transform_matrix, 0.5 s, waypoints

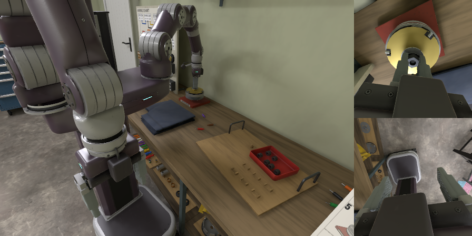R 375 -170 236, 0 0 -100, 0 -100 0, 94. L -111 646 123, 0 0 -100, 72 -69 0, 21. Base. Camera 627 -252 555, -61 60 -51, 70 72 1
right matrix: 1.000 0.000 -0.001 0.375 0.000 -1.000 -0.001 -0.170 -0.001 0.001 -1.000 0.236; gripper: 0.094
left matrix: 0.691 0.723 0.001 -0.111 0.723 -0.691 -0.001 0.646 0.000 0.001 -1.000 0.123; gripper: 0.021
base: 0.000 0.000 0.000

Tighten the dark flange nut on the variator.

right matrix: 1.000 0.000 -0.001 0.375 0.000 -1.000 0.000 -0.170 -0.001 0.000 -1.000 0.236
left matrix: 0.975 -0.221 0.000 -0.111 -0.221 -0.975 -0.001 0.645 0.000 0.001 -1.000 0.123; gripper: 0.000
